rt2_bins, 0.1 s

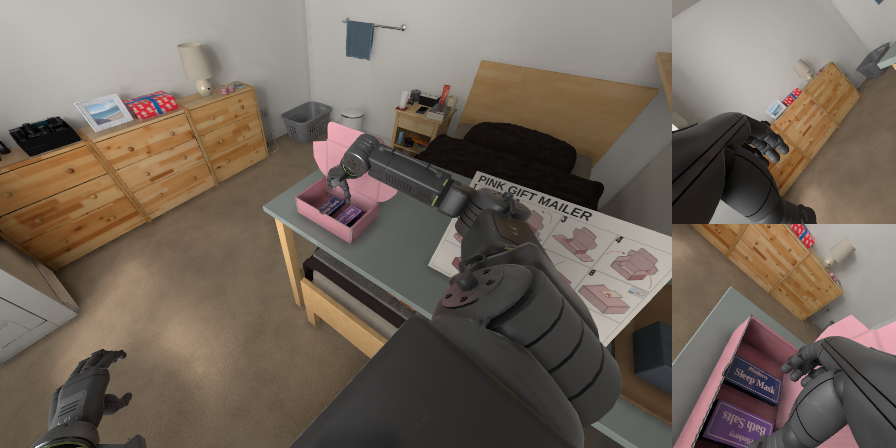R 546 -462 964, -2 -10 -99, 99 -12 -1, 70, tips 13 -2 104, 18 81 105, 4 80 105, -11 81 102, -23 80 90. L 442 148 947, 45 -12 -88, -85 23 -47, 55, tips 13 -6 105, 18 -73 105, 4 -73 105, -10 -74 102, -23 -75 92. Base. Head -42 46. Camera 112 -55 1445, 51 -46 -72, -67 -74 0

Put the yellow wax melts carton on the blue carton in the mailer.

0 114 135 136 133 128 114 33 128 128 128 128 128 128 128 128 128 128 128 128 128 128 128 128 128 128 128 128 128 81 128 128 128 128 128 128 128 128 128 128 128 128 128 128 128 128 128 128 128 128
